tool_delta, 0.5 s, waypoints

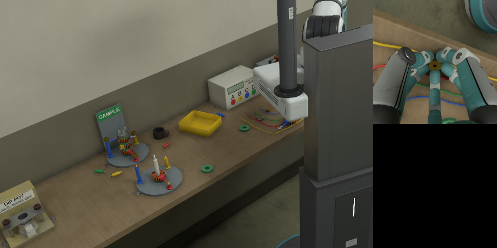R 564 1060 1860, 0 100 0, -100 0 -6, 19, tips 0 -17 147, 16 -5 147, 10 14 147, -10 15 146, -16 -5 147. Base. Camera 1078, -7 51 86, 99 14 0

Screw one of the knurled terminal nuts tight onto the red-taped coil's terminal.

R507518466500500500484t500507497i492503496m494492496r505493496l507502495 B501501500
